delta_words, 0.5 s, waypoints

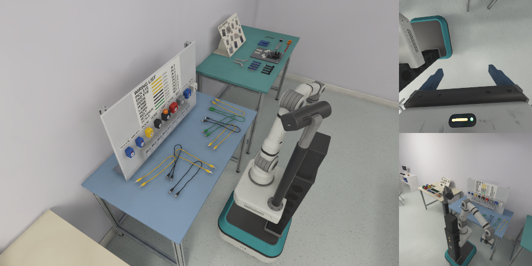R 699 1068 1182, 0 100 0, 49 0 87, 110. Base. Camera 1254, 0 72 69, 100 0 0

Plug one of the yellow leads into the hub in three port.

R left 80 down 5 away 34 tipaway 1 ccw 11 tipleft 1 close 51 B500500500
